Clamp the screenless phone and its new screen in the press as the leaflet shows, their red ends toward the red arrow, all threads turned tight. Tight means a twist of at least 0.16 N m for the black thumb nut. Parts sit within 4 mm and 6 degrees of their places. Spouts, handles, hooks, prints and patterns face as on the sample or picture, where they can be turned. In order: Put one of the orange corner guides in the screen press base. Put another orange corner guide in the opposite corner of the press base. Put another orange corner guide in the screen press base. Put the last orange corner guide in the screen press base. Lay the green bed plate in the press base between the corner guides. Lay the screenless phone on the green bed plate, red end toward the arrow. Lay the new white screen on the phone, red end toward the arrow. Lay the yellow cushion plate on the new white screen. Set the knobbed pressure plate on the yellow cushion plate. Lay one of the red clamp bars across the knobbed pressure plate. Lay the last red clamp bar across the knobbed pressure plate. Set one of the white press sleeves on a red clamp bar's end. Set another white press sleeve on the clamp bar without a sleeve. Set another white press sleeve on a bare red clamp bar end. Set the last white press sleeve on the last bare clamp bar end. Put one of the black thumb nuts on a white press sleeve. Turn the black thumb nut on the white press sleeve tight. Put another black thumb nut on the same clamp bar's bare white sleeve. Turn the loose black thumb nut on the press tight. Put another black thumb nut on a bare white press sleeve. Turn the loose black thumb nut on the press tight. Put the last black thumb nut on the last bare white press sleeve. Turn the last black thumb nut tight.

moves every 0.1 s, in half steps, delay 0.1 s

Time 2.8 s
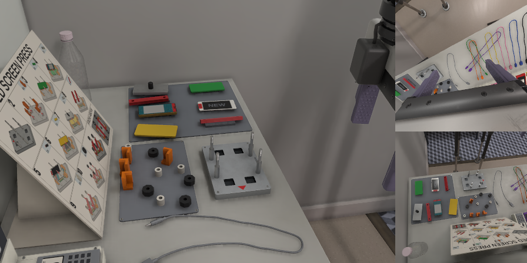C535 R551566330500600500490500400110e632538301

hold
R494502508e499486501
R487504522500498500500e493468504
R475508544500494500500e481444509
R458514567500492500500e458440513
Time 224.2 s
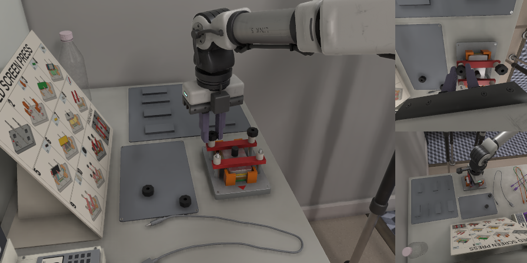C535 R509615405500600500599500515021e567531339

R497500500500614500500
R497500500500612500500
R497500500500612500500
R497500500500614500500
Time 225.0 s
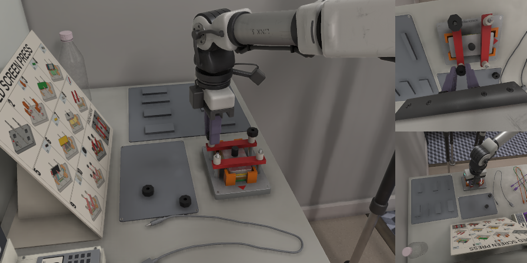C535 R509616405500600500506500400021e567531339

R497500500500614500500e499510501
R497500500500606500510
R497500500500566500509
R497500500500524500500
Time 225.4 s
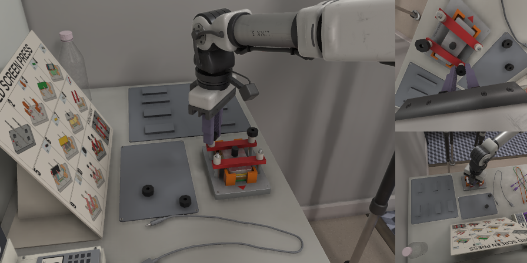C535 R509616405500600500441500419027e567533338

R499500501
R501500501500492500500
R500500500500456500500
R501500499500418500500
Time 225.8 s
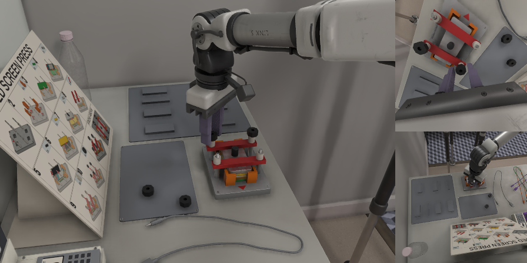C535 R509615405500600500450500413030e567532339

R500500500500398500500
R500500500500394500500
R500500500500392500500
R501500499500392500500
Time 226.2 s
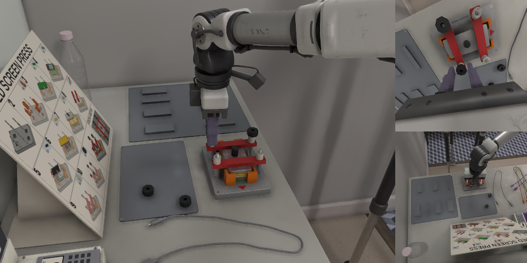C535 R509615405499600500524500403030e567531339

R500500500500392500500e500506497
R500500500500400500500
R500500500500436500500
hold
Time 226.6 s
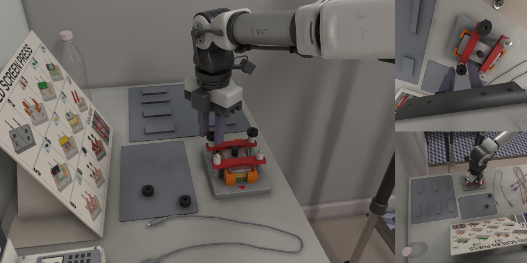C535 R509616405500600500579500438030e567532339

hold
R500500500501500499485
hold
R500500500500500500500
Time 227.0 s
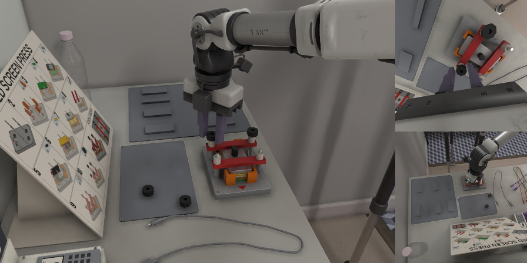C535 R509615405500600501580500439030e567532339

hold
hold
hold
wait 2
R499500501500532500490
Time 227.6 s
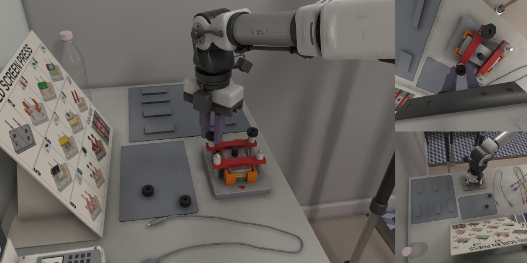C535 R509615405500600500580500439021e567532339

R499500501500562500500
R499500501500570500500
R499500501500562500500
R499500501500550500500
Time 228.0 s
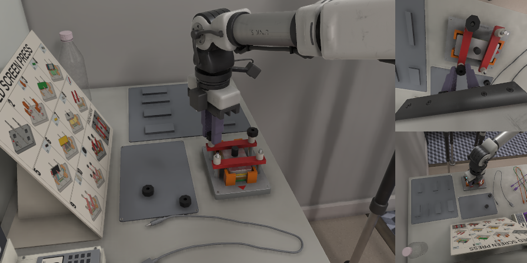C535 R509615405500600500546500411021e567532339

R499500501500538500500
R499500501500522500500
hold
hold
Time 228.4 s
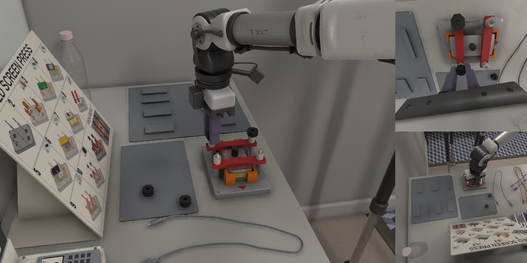C535 R509615405500600500531500405021e567532339

R499500501501502501511
hold
hold
R499500501500502500500
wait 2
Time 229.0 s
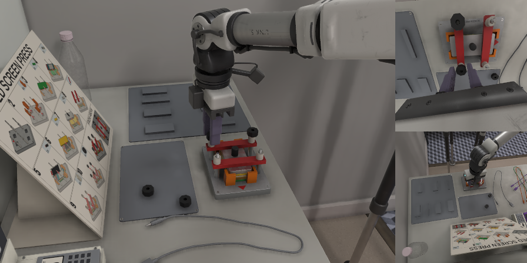C535 R509615405500600500531500405032e566532339

R501498499
R500484500
R497468497500494500504
R486452491500470500500
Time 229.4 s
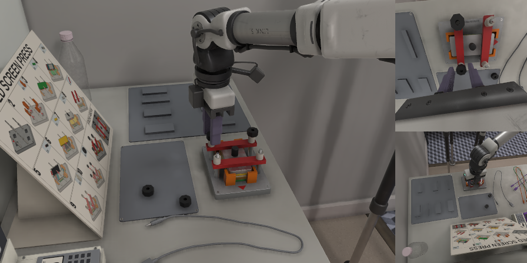C535 R509613405500600500531500405036e567530339

R476448482500440500500
R467466475500420500500
R462492472500410500500
R461512474500406500500
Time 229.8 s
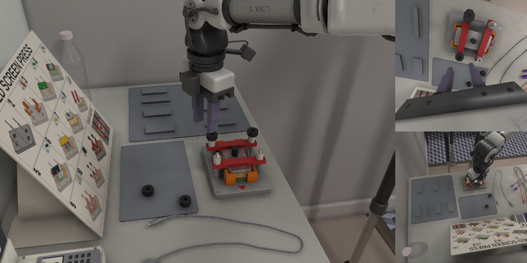C535 R504605401500600500570500428036e568526339

R461520474500404500500
R462522472500404500500
R461522471500406500500
R461522471500406500500
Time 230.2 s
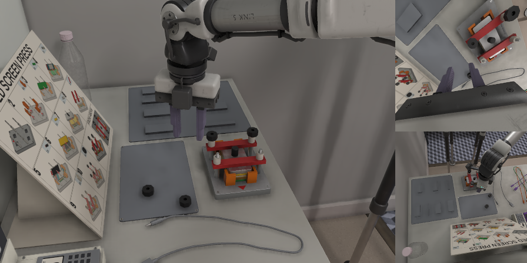C535 R494610394500600500600500499036e565527341

R462524472500406500500
R461524474499406501500
R462524472499406501500
R462524472499408501500
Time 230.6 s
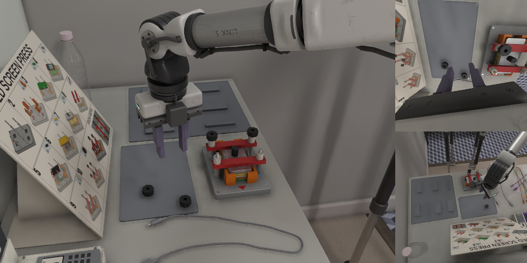C535 R486615388500600500578500563036e561529343

R463526474500410500500
R465528475500416500500
R470530478500424500500
R477528483499444501500
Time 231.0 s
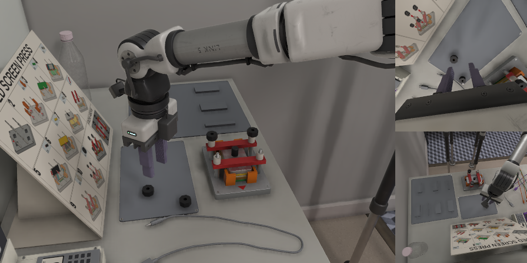C535 R480620383501600500533499594036e557533346

R486528491499464501500
R493520495
R497510500501496501500
R500504500
